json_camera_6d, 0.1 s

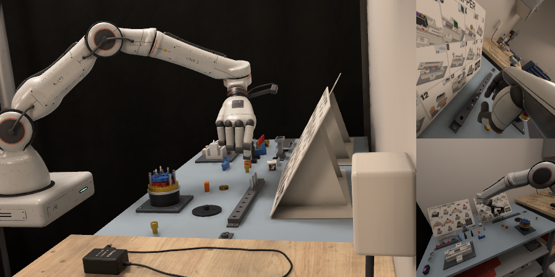R 112 65 1406, 7 100 7, -11 8 -99, 3, tips 24 49 155, 25 85 157, 9 62 105, -14 58 94, -31 56 84. Base. Camera 424, -9 -98 -19
{"arm": {"position": [0.112, 0.065, 1.406], "rotation": [0.992, -0.058, -0.116, -0.111, 0.079, -0.991], "gripper": 0.003, "thumb": [0.024, 0.049, 0.155], "index": [0.025, 0.085, 0.157], "middle": [0.009, 0.062, 0.105], "ring": [-0.014, 0.058, 0.094], "little": [-0.031, 0.056, 0.084]}, "base": [0.000, 0.000, 0.000]}

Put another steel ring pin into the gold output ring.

{"arm": {"position": [0.135, 0.088, 1.415], "rotation": [0.992, -0.110, 0.061, 0.068, 0.062, -0.996], "gripper": 0.003, "thumb": [0.024, 0.049, 0.155], "index": [0.025, 0.085, 0.157], "middle": [0.009, 0.062, 0.105], "ring": [-0.014, 0.058, 0.094], "little": [-0.030, 0.056, 0.084]}, "base": [0.000, 0.000, 0.000]}
